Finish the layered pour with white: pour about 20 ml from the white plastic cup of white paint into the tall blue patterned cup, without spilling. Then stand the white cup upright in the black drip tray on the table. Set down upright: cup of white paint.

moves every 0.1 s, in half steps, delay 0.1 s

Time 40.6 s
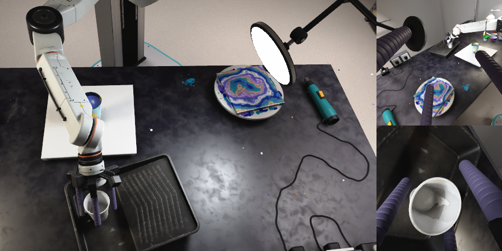C555 R463748335515574435516433427088e409691464 L586649525451507413413497549116e594645677

R494452533
R490438540500500500516
R489426542
R491418542500500500507
R491416542
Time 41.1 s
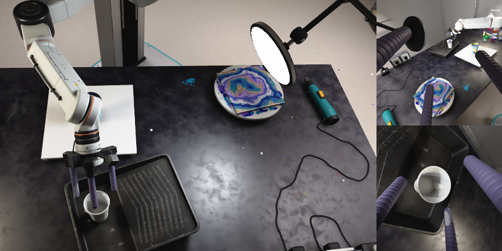C555 R461733345515574434515433428110e400690469 L585649525451507413413497549116e594646677

R491418542501500502504
R493430535
R495446526
R496470516
R500488506
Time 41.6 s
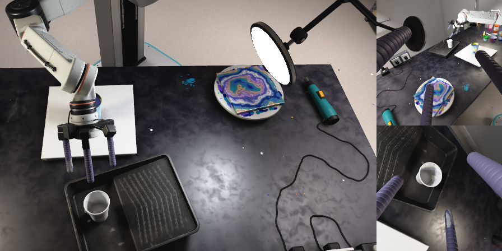C555 R459715353514574434516433428116e394690473 L585649525451507413413497549116e594645677

R501496502
hold
hold
hold
hold
